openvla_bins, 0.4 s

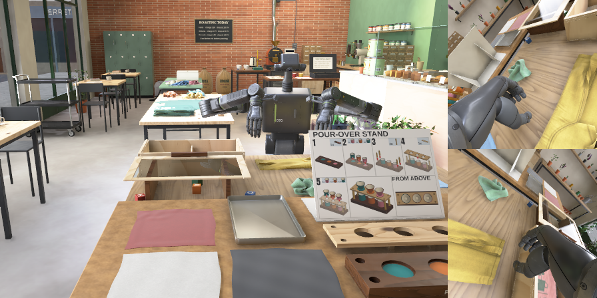R 169 -75 1933, 0 97 26, -12 26 -96, 32, tips 15 23 124, 21 71 125, 4 71 125, -13 71 122, -28 72 109. L 459 -52 1851, 0 97 26, 45 -23 86, 33, tips 15 -23 124, 21 -70 125, 4 -71 125, -13 -71 122, -27 -72 109. Base. Camera 1391, 0 -97 -26

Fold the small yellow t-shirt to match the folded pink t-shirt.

130 127 134 128 134 129 70 128 131 128 128 127 128 128 127 128 128 127 128 128 128 128 120 129 126 128 149 134 73 128 127 128 128 129 128 128 128 128 128 129 128 128 129 128 128 128 128
